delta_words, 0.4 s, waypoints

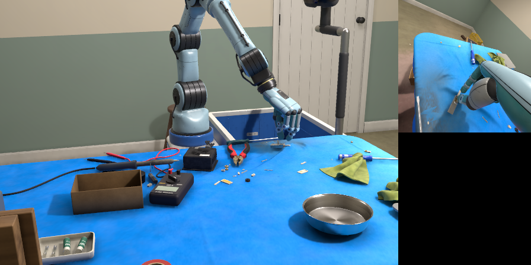R 273 447 1397, -5 100 3, 84 6 -53, 0, tips 18 44 148, 19 67 149, 7 52 89, -12 48 79, -25 47 71. Camera 497, -1 29 96, 100 3 0

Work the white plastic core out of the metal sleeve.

R down 21 away 3 tipaway 0t500500499i500500500m500500500r500500500l501500500
